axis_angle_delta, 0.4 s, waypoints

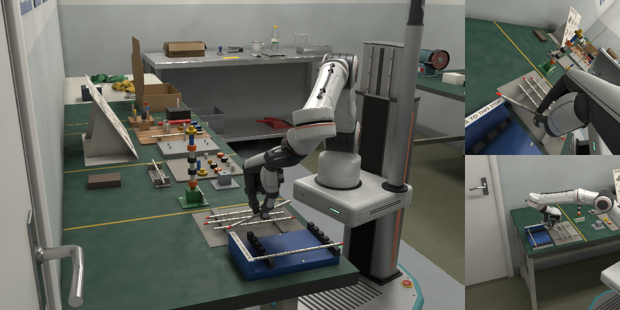R 618 240 78, 0 -3 -100, 5 -100 3, 0, tips 22 54 176, 23 78 178, 9 64 90, -14 60 80, -31 59 72. Base. Camera 1304 1076 600, -55 -77 -33, -81 58 0

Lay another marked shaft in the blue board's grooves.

position: -0.1 2.6 -0.1; rotation: 0.02 0.01 1.00 35.0; thumb: 0.1 0.8 -0.2; index: 0.2 -0.9 -0.3; middle: 0.0 -0.1 0.0; ring: 0.0 0.0 0.0; little: 0.1 0.0 0.0
base: 0.0 0.0 0.0
